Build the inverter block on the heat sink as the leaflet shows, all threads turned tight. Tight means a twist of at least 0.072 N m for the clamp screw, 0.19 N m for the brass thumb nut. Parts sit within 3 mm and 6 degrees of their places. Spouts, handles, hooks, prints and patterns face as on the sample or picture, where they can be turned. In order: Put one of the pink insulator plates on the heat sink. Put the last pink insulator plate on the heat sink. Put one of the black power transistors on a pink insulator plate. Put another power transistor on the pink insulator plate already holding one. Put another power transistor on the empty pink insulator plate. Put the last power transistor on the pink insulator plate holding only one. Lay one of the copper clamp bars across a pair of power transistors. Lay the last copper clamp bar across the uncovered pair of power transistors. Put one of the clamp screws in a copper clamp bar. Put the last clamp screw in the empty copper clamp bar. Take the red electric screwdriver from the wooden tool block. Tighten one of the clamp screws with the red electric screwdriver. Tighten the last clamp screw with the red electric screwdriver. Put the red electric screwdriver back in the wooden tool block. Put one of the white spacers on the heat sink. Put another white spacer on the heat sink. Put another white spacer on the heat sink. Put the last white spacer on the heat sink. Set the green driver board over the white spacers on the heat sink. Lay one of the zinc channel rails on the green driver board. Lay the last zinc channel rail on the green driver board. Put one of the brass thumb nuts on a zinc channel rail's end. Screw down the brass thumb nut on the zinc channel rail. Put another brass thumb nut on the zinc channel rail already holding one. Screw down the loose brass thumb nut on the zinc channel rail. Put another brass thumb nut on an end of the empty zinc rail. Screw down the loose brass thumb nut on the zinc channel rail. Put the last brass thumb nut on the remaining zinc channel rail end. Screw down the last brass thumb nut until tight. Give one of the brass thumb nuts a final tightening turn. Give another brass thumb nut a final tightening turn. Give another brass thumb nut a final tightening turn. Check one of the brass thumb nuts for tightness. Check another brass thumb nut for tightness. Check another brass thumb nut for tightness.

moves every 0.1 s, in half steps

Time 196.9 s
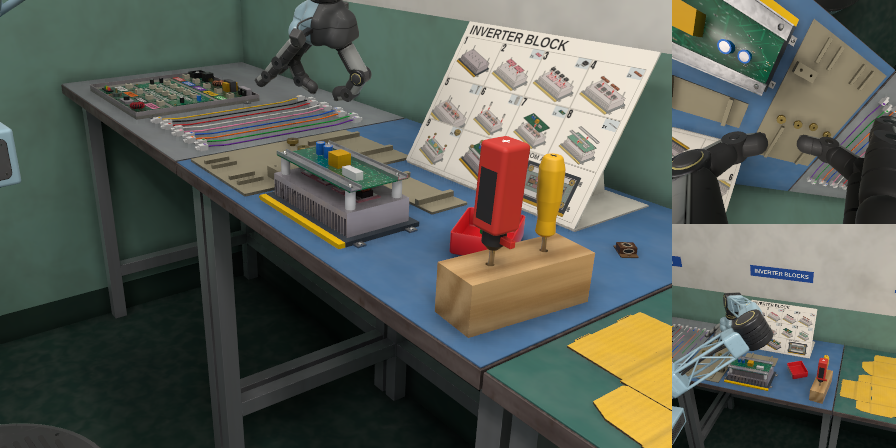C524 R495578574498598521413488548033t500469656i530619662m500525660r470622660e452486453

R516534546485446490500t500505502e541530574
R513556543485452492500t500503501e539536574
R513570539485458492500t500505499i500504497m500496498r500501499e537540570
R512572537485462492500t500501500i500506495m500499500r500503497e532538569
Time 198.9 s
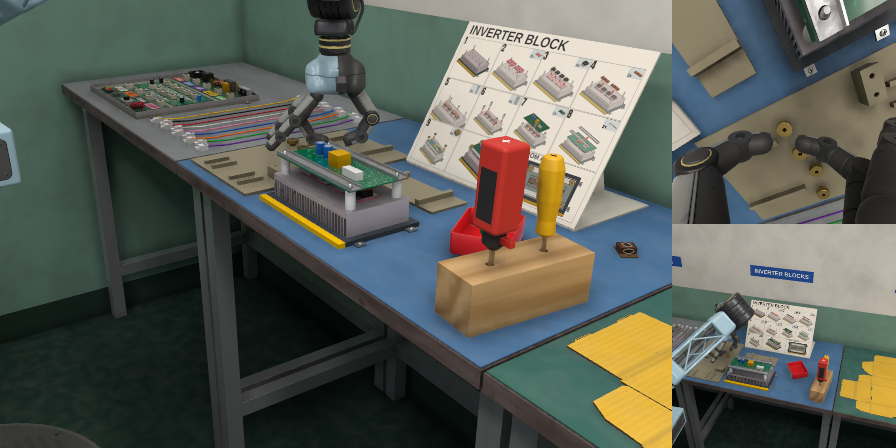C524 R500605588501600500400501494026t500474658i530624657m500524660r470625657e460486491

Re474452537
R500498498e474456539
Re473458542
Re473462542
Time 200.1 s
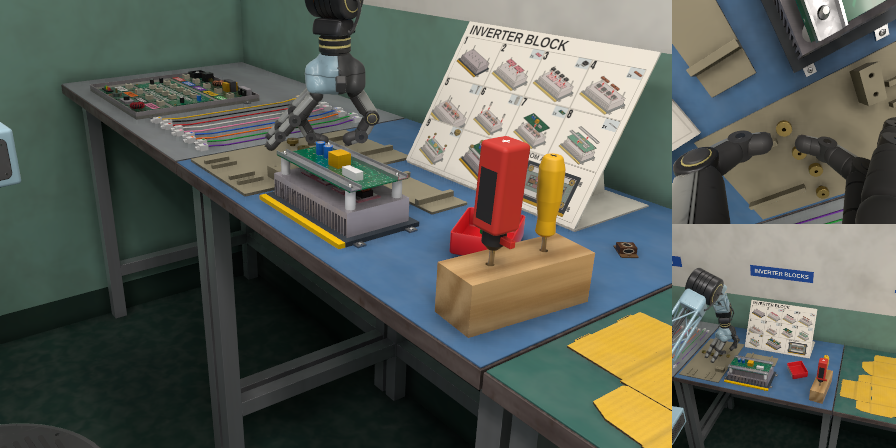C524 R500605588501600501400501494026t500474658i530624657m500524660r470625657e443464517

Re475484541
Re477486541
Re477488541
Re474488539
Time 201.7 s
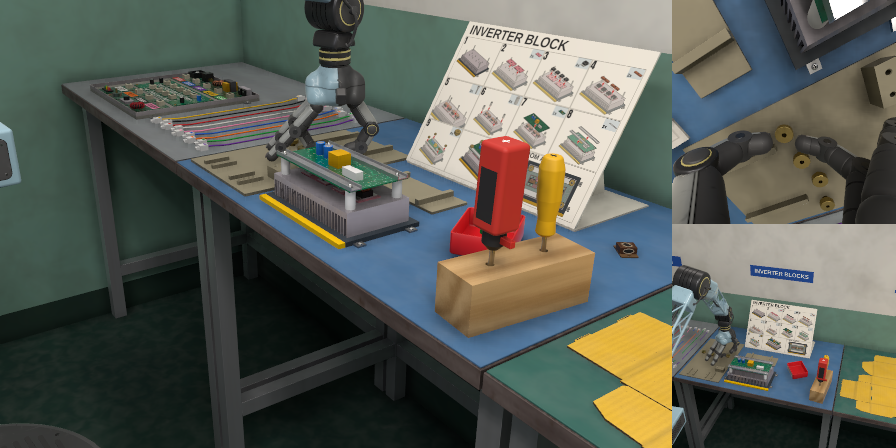C524 R500611589501600500400501494026t500474658i530624657m500524660r470625657e437463532

R500514498
hold
R500502500
hold
hold
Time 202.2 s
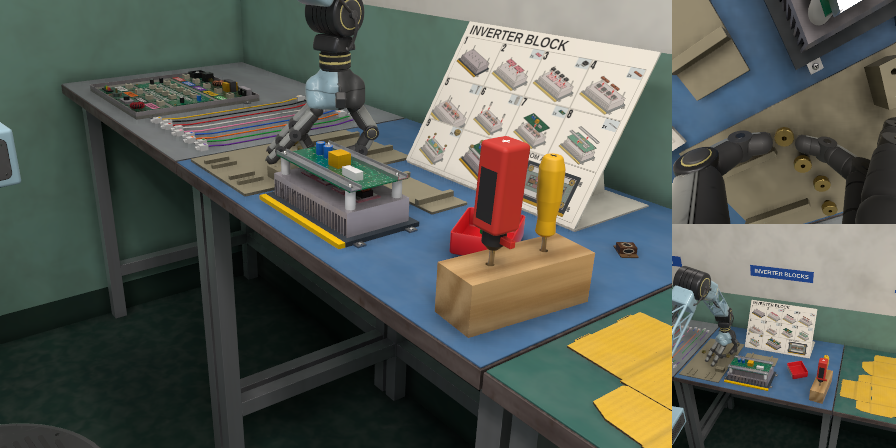C524 R500613589501600500400501495026t500474658i530624657m500524660r470625657e438464532

Rt500502500m500498500
Rt500505500m500495500
hold
Rt500504500m500495500
Rt500503500m500495500
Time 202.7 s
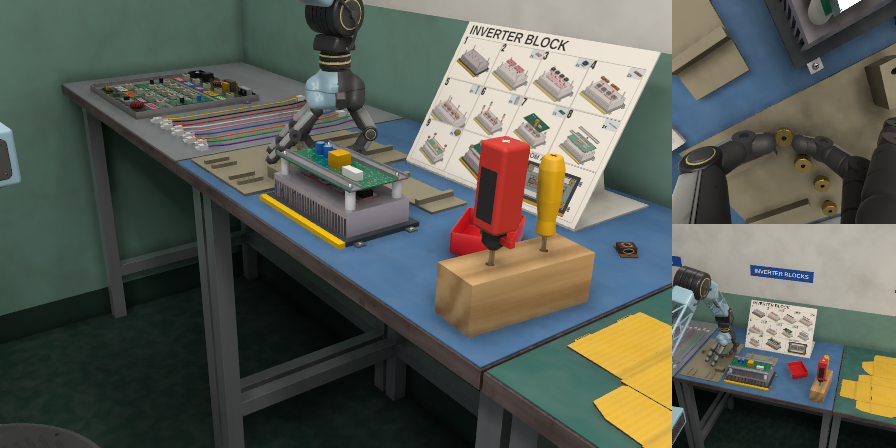C524 R500613589501600500400501495017t500478658i530624657m500519660r470625657e438464532

Rt500503500m500495500
Rt500500499m500498499r500499501
Rt500501498i500497502m500496497r500496503
Rt500503497i500493506m500493496r500493506
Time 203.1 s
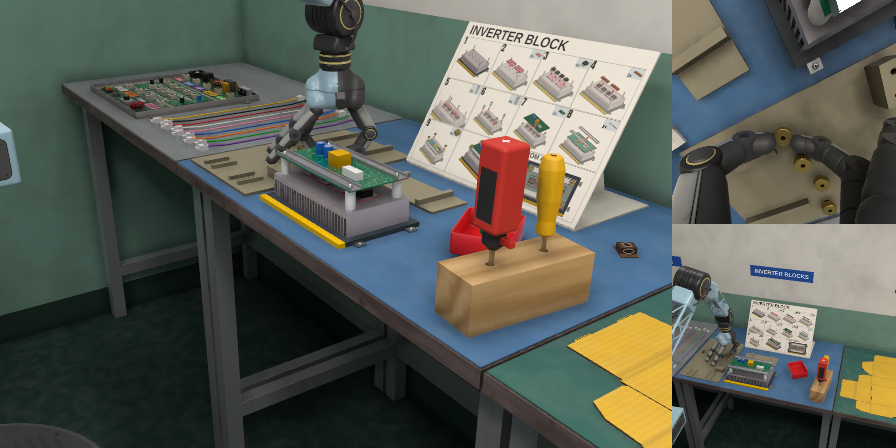C524 R500613589501600500400501495016t500478658i530623658m500517660r470623658e437464532

Ri500493506r500493506
Rt500505498i500492506m500493497r500492506
R500498500i500492506r500492506
R500494500i500492506r500492506
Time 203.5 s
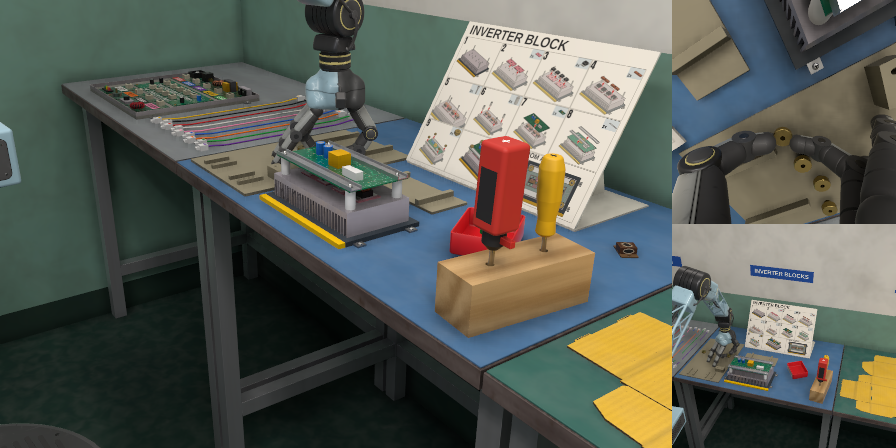C524 R500613589501600500400501495015t500478658i530615665m500517660r470615665e437464532

R500486498t500506497i500492505r500492505
R500474496i500493505m500492497r500492505
R499456490
R498438482i500496502r500494503
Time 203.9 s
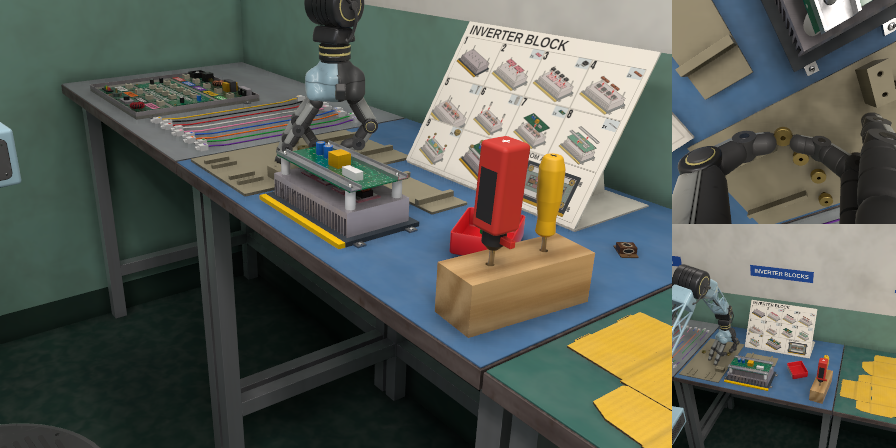C524 R500607588501600500400501495015t500479658i530606671m500517660r470605672e435461530

R497416472500502500500i500501499r500495503e462452472
R495402462500504502500e456444465
R496406446500504502500i500498501r500496502
R493426428500506502500r500498501
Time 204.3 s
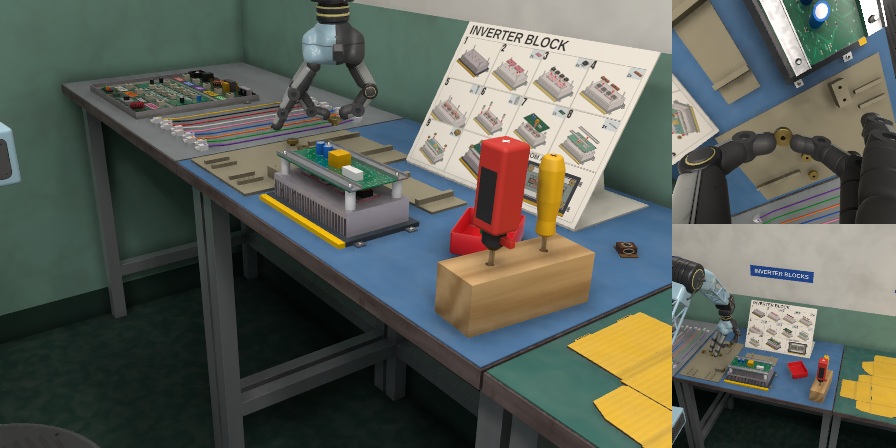C524 R499588580501600501400501497015t500479658i530606671m500517660r470600675e426449522

R490460413498506502500
R489486407498508502500i500497501r500499500
R493508422
R496516448500504500500i500497501r500498500
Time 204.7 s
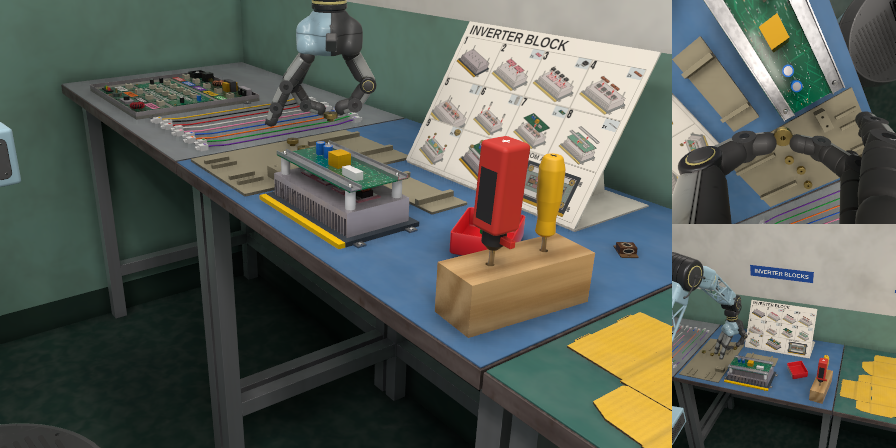C524 R497584562500600500400500502015t500479658i530600674m500517660r470597675e421443512

R497512478i500496502m500492496r500497501
R499504494i500495502
hold
hold
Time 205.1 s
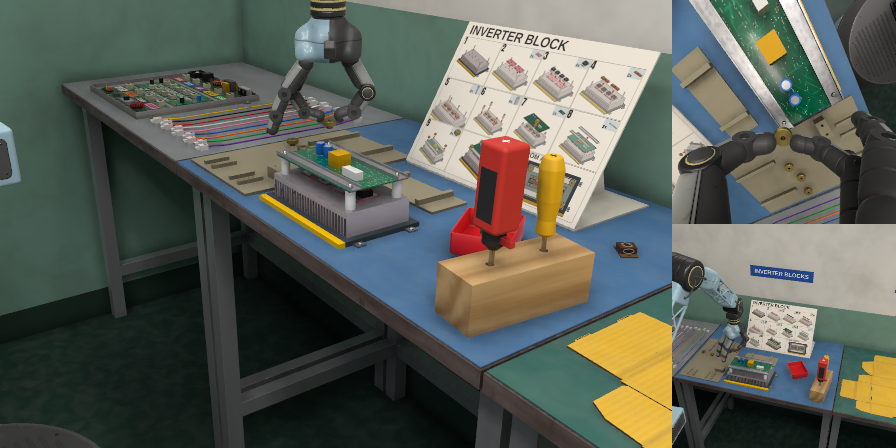C524 R497585559500600500400500503015t500479658i530595676m500517660r470595676e421443511

R500512500
R500524500
R498528500
R498524500
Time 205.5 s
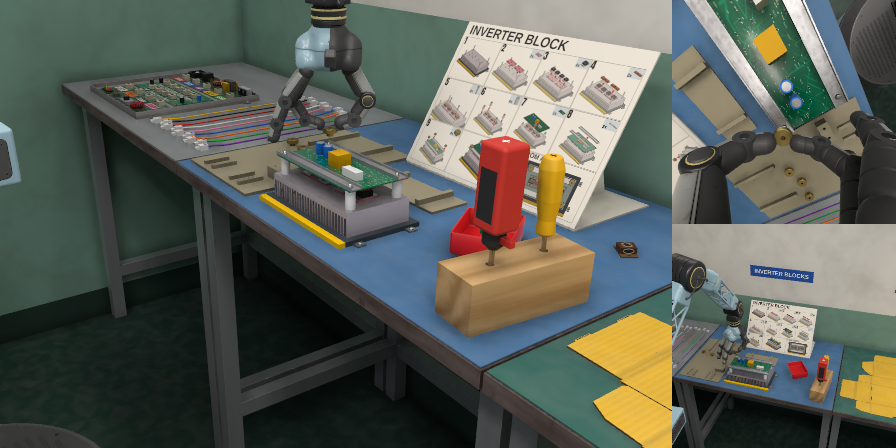C524 R497589559500600500400500503015t500479658i530595676m500517660r470595676e423444512

R498518500
R500512502
R500508502
R500508502500502500500
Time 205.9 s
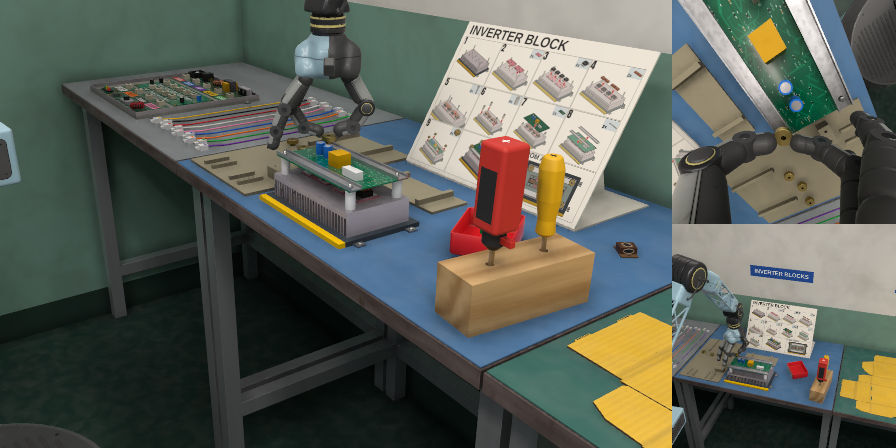C524 R497592559500600500400500503015t500479658i530595676m500518660r470595676e424445512

R500510502500516500500
R498508502500534500500
R498508502500550500500
R498508502500560500500
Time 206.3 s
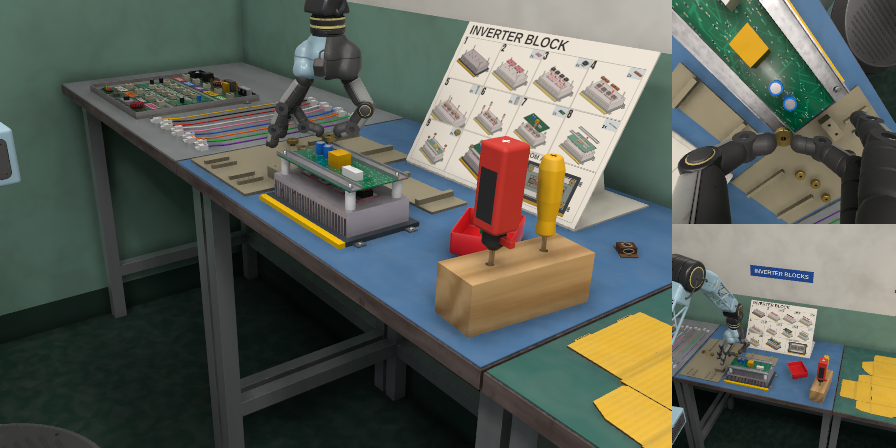C524 R497592559501600500402501519015t500479657i530595676m500518660r470595676e423445515

R498506502500566500500
R498506502500566500500
R498506502500556500500
R498506502500542500500
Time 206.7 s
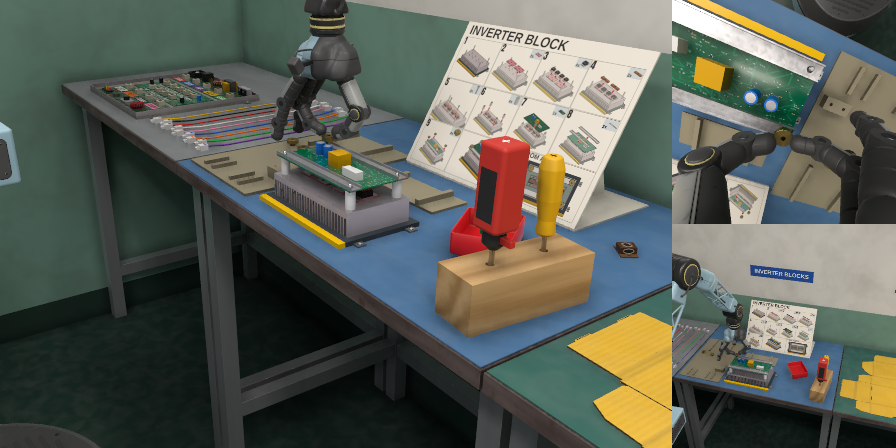C524 R497592559501600500424501565015t500479657i530595676m500517660r470595676e421444520

R498506500500524502500
hold
hold
R498502502
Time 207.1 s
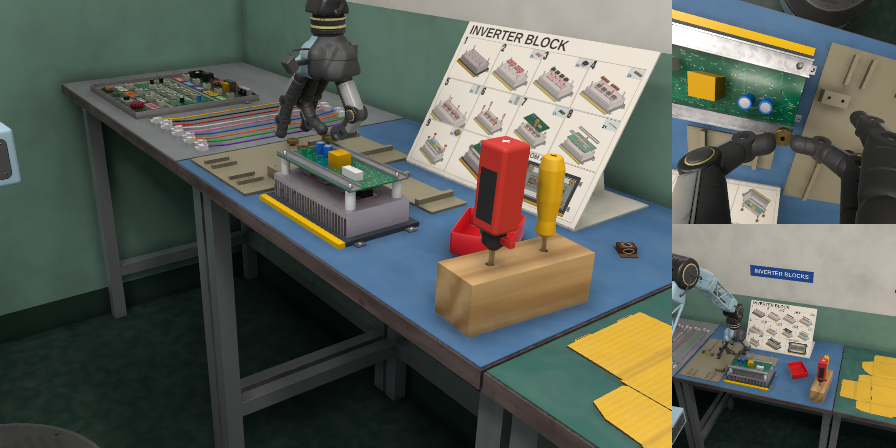C524 R497592559500600500431500572015t500478657i530595676m500517660r470595676e421445521

R498496502
R498496500
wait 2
Rt500503499m500496498
Rt500499500m500499500
Rm500501500
hold
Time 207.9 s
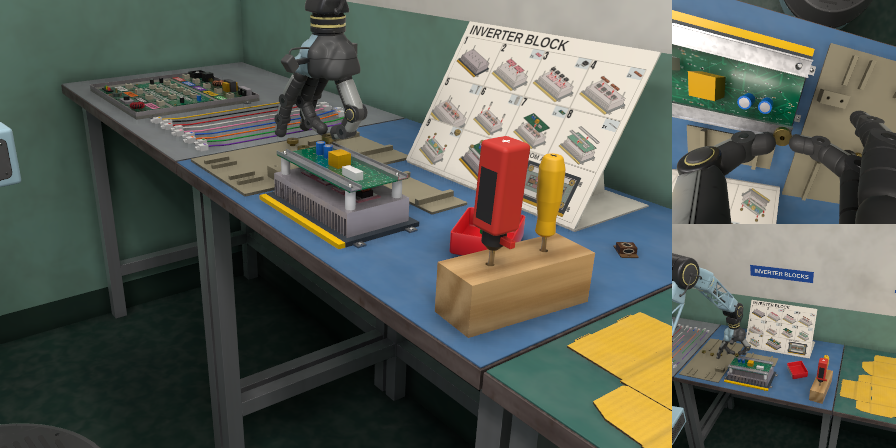C524 R497592559500600500431500572015t500477658i530595676m500516660r470595676e421444521

Rt500499500m500502500
Rt500498500m500502500
Rt500495500i500511494m500506500r500511494
Rt500497500i500517491r500519489
Ri500517490r500520488
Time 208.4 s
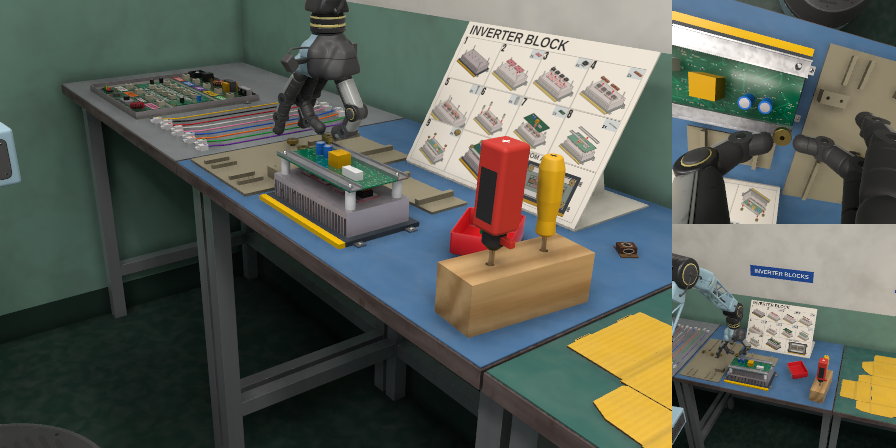C524 R497592559500600500431500572024t500474658i530604671m500522660r470604671e421444521

Ri500515490r500518488
Ri500513490r500512491
Ri500510492r500508494
R500494500i500506495
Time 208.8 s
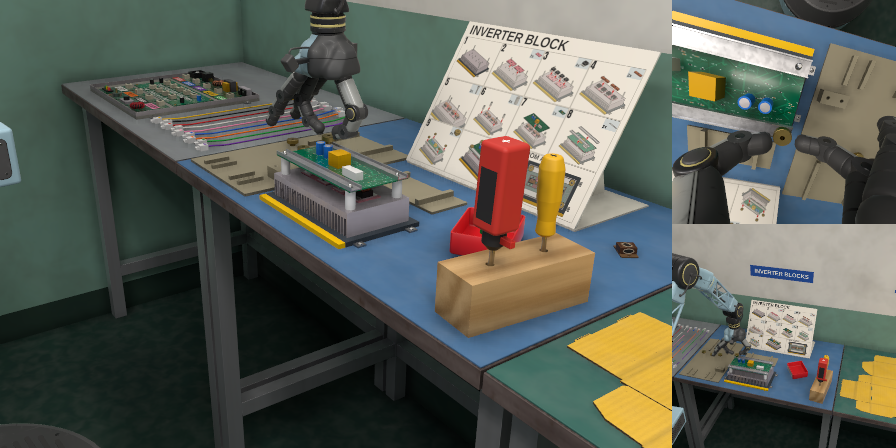C524 R497592559500600500431500572026t500474658i530620661m500523661r470621660e421444521

R500486500t500501500i500503497r500502498
R500478500
R502474500i500501499e484492504
R502478500e488494503
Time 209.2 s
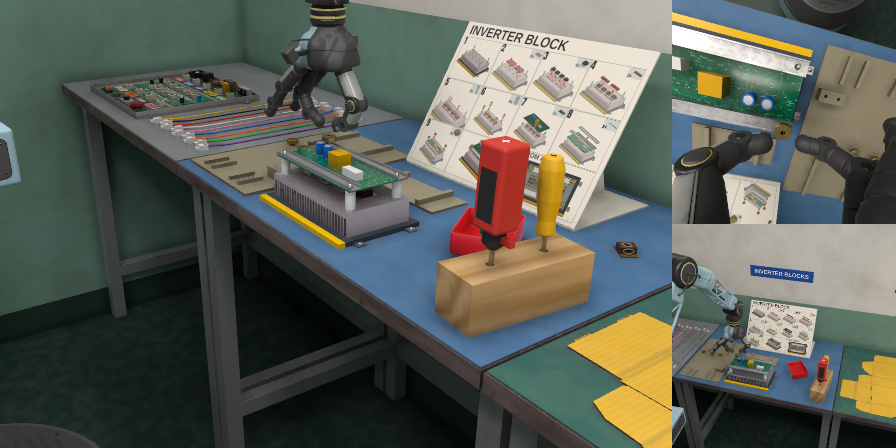C524 R497588559500600500431500572026t500474658i530624657m500523661r470624657e418443520

Ri500501500
R500498498
hold
hold
